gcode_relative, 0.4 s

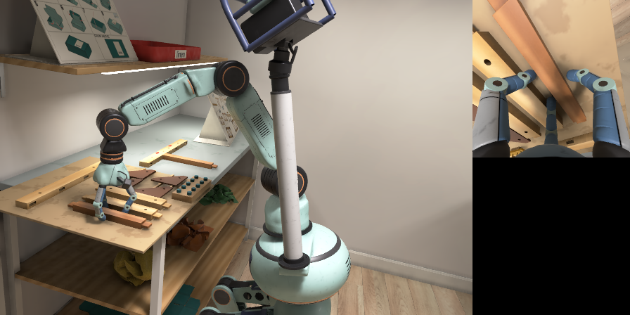R 408 314 26, -1 0 -100, 88 48 0, 57, tips 0 -36 147, 32 18 147, -32 19 146. Base. Camera -146 1157 534, 23 -92 -31, -95 -28 12

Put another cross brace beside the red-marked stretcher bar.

G91 G1 X0.1 Y0.0 Z-2.8 A0.0 B0.0 C0.0 S48.1
M100 (thumb) 0.0 6.5 -0.1
M100 (index) -5.2 -2.8 0.0
M100 (middle) 4.6 -3.0 0.1
